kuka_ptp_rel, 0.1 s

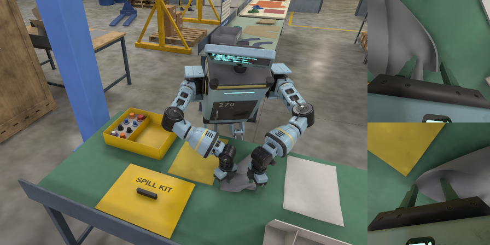R joints 115 27 -107 89 89 -72 31, 530 -130 15, 0 0 -100, -53 85 0, 57. L joints 117 5 -110 67 -81 71 158, 565 14 27, -1 0 -100, 99 14 -1, 60. Torso joints 407. Base. Camera 1323 -366 996, -81 4 -59, 5 100 -1

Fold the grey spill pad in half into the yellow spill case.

R: PTP_REL {A1 -0.02, A2 0.09, A3 0.06, A4 0.04, A5 0.01, A6 0.09, A7 -0.02}
R: GRIP(52.5)
L: PTP_REL {A1 0.26, A2 -0.05, A3 0.14, A4 0.10, A5 0.14, A6 0.24, A7 0.10}
